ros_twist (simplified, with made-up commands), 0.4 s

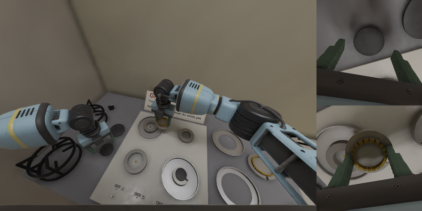R 542 -25 80, -1 -1 -100, -42 -91 1, 60. L 415 266 54, 0 -1 -100, 65 -76 1, 85. Base. Head 0 44. Camera 169 0 552, 72 0 -69, 0 -100 0

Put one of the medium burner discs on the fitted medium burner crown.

right_twist: {linear: {x: 0.010, y: 0.159, z: 0.008}, angular: {x: -0.01, y: 0.00, z: 0.09}}
right_gripper: {position: 0.047}
left_twist: {linear: {x: 0.000, y: 0.000, z: 0.000}, angular: {x: 0.00, y: 0.00, z: 0.00}}
left_gripper: {position: 0.085}
cmd_vel: {linear: {x: 0.000, y: 0.000}, angular: {z: 0.000}}
head: {pan: 0.00, tilt: 0.00}
